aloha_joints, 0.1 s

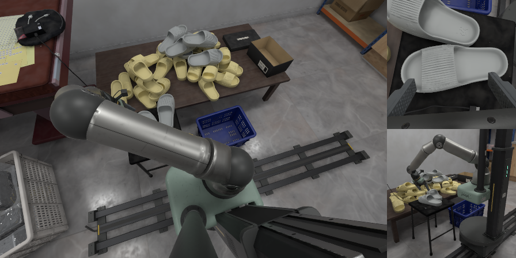R joints -65 57 -32 87 10 61 110, 453 307 586, -4 -45 -89, -96 -22 16, 104. Torso joints 282. Base. Camera -9 132 1271, 41 -12 -91, -29 -96 0
[-1.134, 1.001, -0.559, 1.521, 0.168, 1.069, 1.926, 0.95, 0.282, 0.000, 0.000, 0.000]

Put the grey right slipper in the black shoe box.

[-1.145, 1.068, -0.571, 1.461, 0.148, 1.100, 1.955, 0.95, 0.282, 0.000, 0.000, 0.000]
